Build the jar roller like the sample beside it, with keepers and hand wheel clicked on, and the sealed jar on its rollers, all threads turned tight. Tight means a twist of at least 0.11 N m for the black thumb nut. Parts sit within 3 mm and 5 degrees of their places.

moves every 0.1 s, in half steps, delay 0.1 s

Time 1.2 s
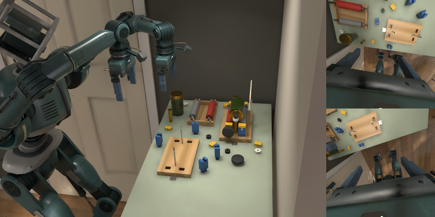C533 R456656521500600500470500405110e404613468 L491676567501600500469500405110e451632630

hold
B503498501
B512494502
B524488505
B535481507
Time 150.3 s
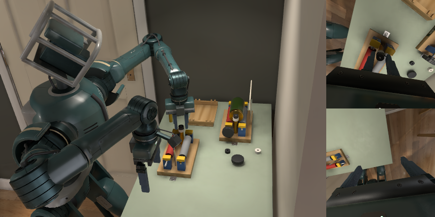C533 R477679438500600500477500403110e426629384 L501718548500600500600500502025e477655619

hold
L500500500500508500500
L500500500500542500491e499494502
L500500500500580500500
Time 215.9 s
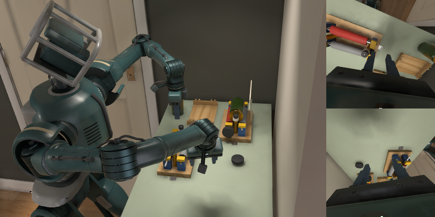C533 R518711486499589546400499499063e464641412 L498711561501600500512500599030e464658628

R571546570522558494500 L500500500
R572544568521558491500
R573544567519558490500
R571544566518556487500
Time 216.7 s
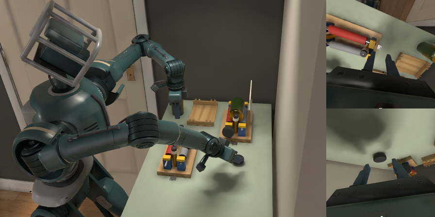C533 R545731513548573549429500571063e475644445 L498711561501600500512500599030e464658628

R512510504502508496500
R504504502
hold
R500500500
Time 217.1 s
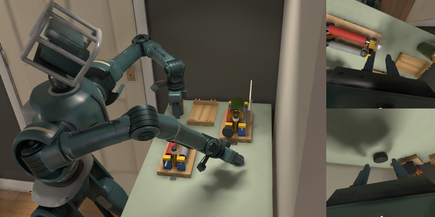C533 R548733515553571547433500574063e475644454 L498711561501600500512500599030e464658628

hold
hold
R504508505
R510516510
R517522516
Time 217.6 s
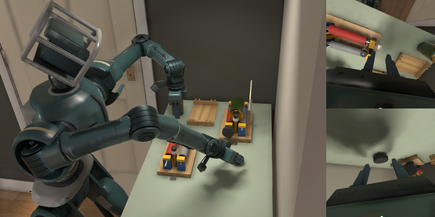C533 R548734515553571547433500574063e475645455 L498711561501600500512500599030e464658628

R520524518
R518524517
R513520514
R509512509
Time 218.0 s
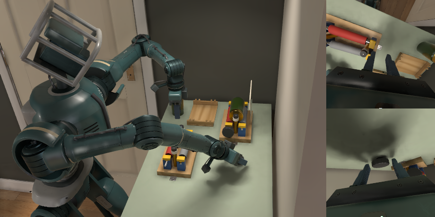C533 R552740519552571547433500574063e477656456 L498711561501600500512500599030e464658628

R506506506500502500460
R504502502500502500460
R500502500500500500460
R500500500500500500460
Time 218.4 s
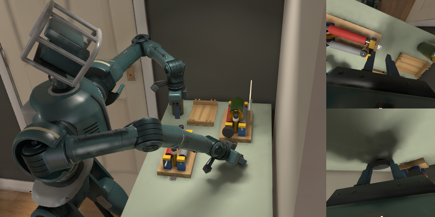C533 R553741520553571547434500575047e477657457 L498711561501600500512500599030e464658628

R500498500500500500490
R498486499500500500490
R496470498499504502490
R488456493494514506500e489438521
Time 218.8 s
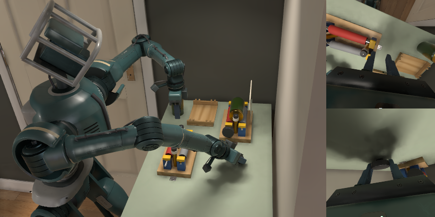C533 R553737520553571546434500576046e476653458 L498711561501600500512500599030e464658628

R478452490492522511500e481426526
R470452484489532517500e476424532
R460458476488542523500e474432527
R452466474488550527500e480450512
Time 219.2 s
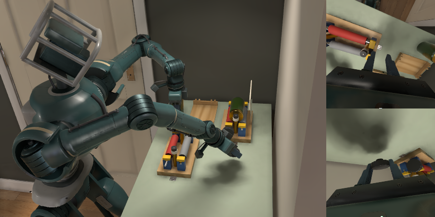C533 R546727516552581528453500588046e471637464 L498711561501600500512500599030e464658628

R447476476488552530500e491474495
R446484478493552530500e500490484
R446488478496552532500e507504474
R443490479498552533500e513516468
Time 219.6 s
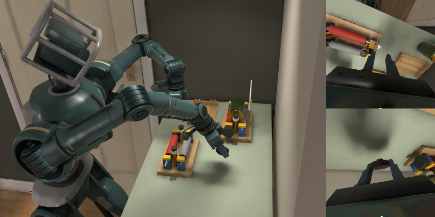C533 R535723511539592504490500600046e471634462 L498711561501600500512500599030e464658628

R442490480501552532500e510516469
R444488481504550531500
R443488483507550533500
R442488485510550533500
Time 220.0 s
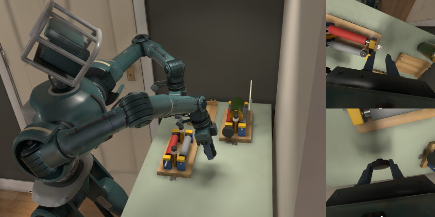C533 R524721508519598496524500597046e472635457 L498711561501600500512500599030e464658628

R443488488513550530500
R445486488514552528500
R446486491518552526500
R446486491521550525500
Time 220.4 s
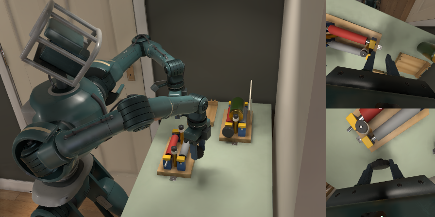C533 R510717505494600505563500578046e471633448 L498711561501600500512500599030e464658628

R448486490523550524500
R450484491525550520500
R451484494527550517500
R451486494528550515500
